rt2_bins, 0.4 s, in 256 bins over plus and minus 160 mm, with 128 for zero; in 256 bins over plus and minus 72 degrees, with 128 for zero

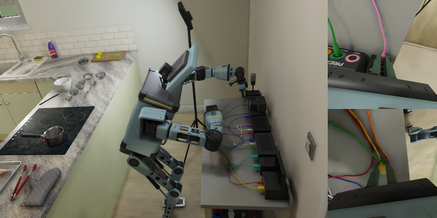R 382 47 20, 1 14 -99, -99 11 0, 20. L 621 483 50, 13 0 -99, 1 100 0, 11. Base. Camera 411 -1521 1239, -18 83 -53, 98 14 -13

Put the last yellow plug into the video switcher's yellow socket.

0 128 128 128 128 128 128 254 121 128 128 128 130 128 255 128 128 128
